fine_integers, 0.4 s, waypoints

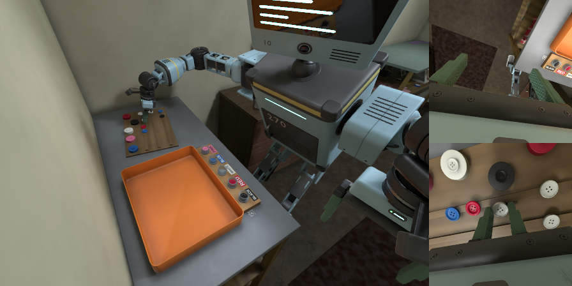R 478 -595 33, 26 -9 -96, -30 -95 0, 27. L 461 362 299, 0 1 -100, 0 -100 -1, 110. Base. Camera 748 319 628, -48 -59 -65, -78 62 3
47831,-59540,3324,30306,-4703,4168,2656,46066,36240,29929,-31355,-8,-16,11000,0,0,0

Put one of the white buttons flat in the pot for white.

46828,-54156,8731,30280,-4696,4233,2159,46066,36204,29961,-31419,-6,-2,11000,-17,10,-2
